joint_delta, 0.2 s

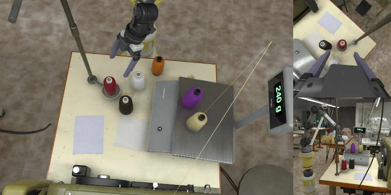R joints -6 15 6 114 -36 35 81, 435 -39 201, 29 -31 -90, -74 -68 0, 80. Camera 848 73 1013, -35 0 -94, -14 99 5

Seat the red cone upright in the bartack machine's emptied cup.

done
